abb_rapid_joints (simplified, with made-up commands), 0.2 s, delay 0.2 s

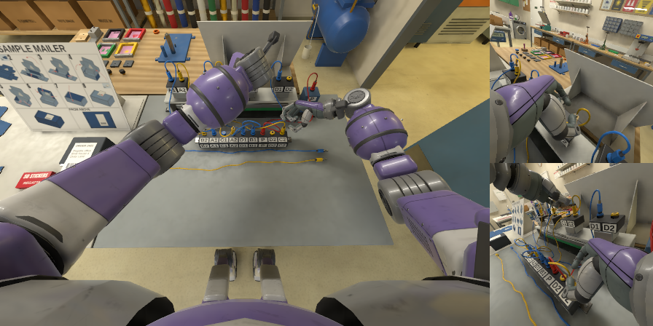R joints 49 30 -21 66 91 -71 -18, 517 -149 83, -34 64 -69, 88 47 1, 10, tips 17 29 107, 18 65 108, 7 43 73, -10 40 65. L joints 69 3 -54 74 -9 -76 124, 676 -22 194, 60 -40 -69, -57 -82 -2, 11, tips 17 -28 106, 17 -66 108, 6 -44 73, -10 -40 65. Torso joints 487. Base. Head 0 63. Camera 120 0 558, 45 0 -89, 0 -100 0
T_ROB_R: MoveAbsJ [49.1,29.7,-20.9,65.8,90.6,-70.6,-18.4], v10, fine, tool0;
T_ROB_R: g_MoveTo 10.4;
T_ROB_R: Set_thumb [17.3,28.8,107.2];
T_ROB_R: Set_index [17.6,65.1,107.9];
T_ROB_R: Set_middle [6.7,43.2,72.7];
T_ROB_R: Set_ring [-9.7,40.2,65.1];
T_ROB_L: MoveAbsJ [69.2,3.4,-54.3,73.7,-9.1,-75.6,123.5], v10, fine, tool0;
T_ROB_L: g_MoveTo 11.3;
T_ROB_L: Set_thumb [17.3,-28.4,106.2];
T_ROB_L: Set_index [17.5,-65.6,107.6];
T_ROB_L: Set_middle [5.9,-43.8,73.4];
T_ROB_L: Set_ring [-10.1,-40.0,65.1];
Set_torso [486.8];
Set_base [0.0,0.0,0.0];
Set_head [0.1,63.0];

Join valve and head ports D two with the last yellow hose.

T_ROB_R: MoveAbsJ [45.4,40.3,-20.0,84.6,85.4,-70.6,-5.3], v400, fine, tool0;
T_ROB_R: g_MoveTo 13.7;
T_ROB_R: Set_thumb [17.3,26.8,106.2];
T_ROB_R: Set_index [17.1,67.1,107.4];
T_ROB_R: Set_middle [6.6,43.7,73.8];
T_ROB_R: Set_ring [-9.8,40.2,65.8];
T_ROB_L: MoveAbsJ [65.7,19.7,-51.7,99.6,0.8,-89.4,110.5], v600, fine, tool0;
T_ROB_L: g_MoveTo 14.3;
T_ROB_L: Set_thumb [16.7,-25.7,106.8];
T_ROB_L: Set_index [17.3,-67.1,107.7];
T_ROB_L: Set_middle [5.8,-44.0,74.1];
T_ROB_L: Set_ring [-10.1,-40.0,65.7];
Set_torso [488.2];
Set_base [0.0,0.1,0.0];
Set_head [0.2,62.8];
